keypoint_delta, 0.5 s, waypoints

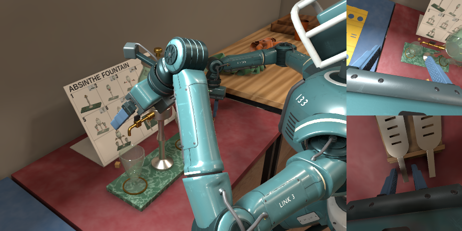R 148 691 1189, -6 99 -16, -94 0 34, 32. L -91 350 611, -53 75 39, 58 -2 82, 102. Base. Camera 709, -1 51 86, 100 1 0

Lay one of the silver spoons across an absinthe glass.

R500501500472500511528500490 L500500500 B500500500
